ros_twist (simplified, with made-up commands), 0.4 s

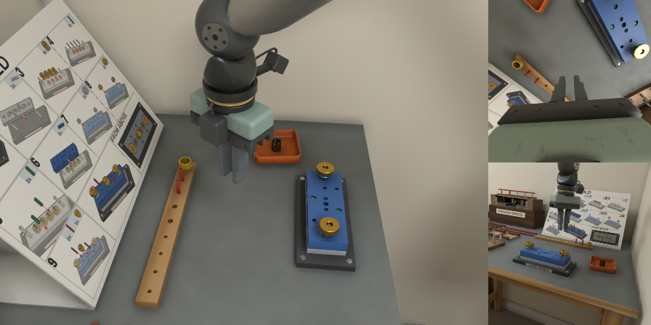R 608 -169 101, 0 0 -100, -82 58 0, 16. Base. Camera 546 321 532, 7 -76 -64, -100 -9 0

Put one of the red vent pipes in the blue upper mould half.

twist: {linear: {x: 0.190, y: -0.077, z: -0.052}, angular: {x: 0.00, y: 0.01, z: 0.98}}
gripper: {position: 0.016}
cmd_vel: {linear: {x: 0.000, y: 0.000}, angular: {z: 0.000}}
